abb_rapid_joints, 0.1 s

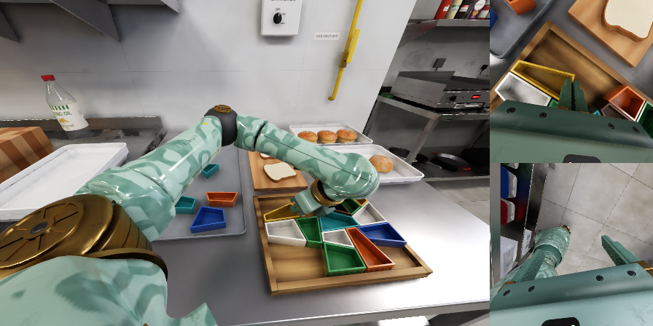R joints 170 72 -130 128 -104 125 -172, 348 -329 1087, 0 0 -100, -1 -100 0, 110. L joints 107 35 -102 108 130 -135 22, 491 235 919, 6 48 -88, 99 -17 -2, 3. Torso joints 252. Base. Head 50 34. Camera 160 68 1305, 53 64 -56, 77 -64 0
T_ROB_R: MoveAbsJ [169.5,72.4,-129.5,127.8,-103.8,124.8,-172.0], vmax, fine, tool0;
T_ROB_R: g_MoveTo 110.0;
T_ROB_L: MoveAbsJ [107.2,35.0,-102.2,107.8,129.7,-134.6,21.7], vmax, fine, tool0;
T_ROB_L: g_MoveTo 3.2;
Set_torso [251.6];
Set_base [0.0,0.0,0.0];
Set_head [50.3,33.9];

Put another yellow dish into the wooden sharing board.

T_ROB_R: MoveAbsJ [169.5,72.3,-129.5,127.8,-103.7,124.8,-172.0], vmax, fine, tool0;
T_ROB_L: MoveAbsJ [106.8,35.1,-102.2,107.7,129.2,-134.5,21.5], vmax, fine, tool0;
T_ROB_L: g_MoveTo 0.2;
Set_base [0.2,0.1,0.0];
